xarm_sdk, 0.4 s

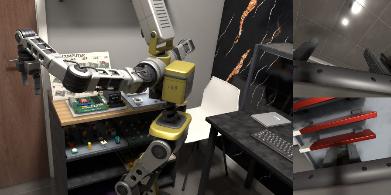R 280 -606 19, 0 -1 -100, 63 78 -1, 25. L 432 444 332, 0 0 -100, -92 38 0, 110. Base. Camera -401 1227 798, 34 -84 -41, -91 -40 7
right.set_servo_cartesian([279.6, -605.9, 18.9, -179.7, 0.5, 141.1])
right.set_gripper_position(191)
left.set_servo_cartesian([431.9, 443.8, 332.0, 180.0, 0.0, -112.4])
left.set_gripper_position(850)
base.move(0.0, 0.0, 0.0)

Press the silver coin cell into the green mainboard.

right.set_servo_cartesian([279.6, -605.9, 18.9, -179.9, 0.3, 141.1])
right.set_gripper_position(144)
base.move(0.0, 0.1, 0.0)
